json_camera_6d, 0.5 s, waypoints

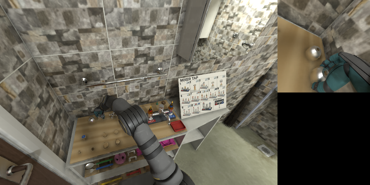R -280 176 801, 0 78 63, -91 -26 32, 36, tips 13 13 105, 20 62 105, 5 62 105. Camera 668, 0 -78 -63
{"arm": {"position": [-0.280, 0.176, 0.801], "rotation": [-0.416, 0.572, -0.707, -0.909, -0.262, 0.324], "gripper": 0.036, "thumb": [0.013, 0.013, 0.105], "index": [0.020, 0.062, 0.105], "middle": [0.005, 0.062, 0.105]}}

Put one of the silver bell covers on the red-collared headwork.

{"arm": {"position": [-0.249, 0.152, 0.783], "rotation": [-0.417, 0.571, -0.707, -0.909, -0.262, 0.324], "gripper": 0.021, "thumb": [0.014, 0.028, 0.102], "index": [0.019, 0.054, 0.104], "middle": [0.005, 0.054, 0.103]}}
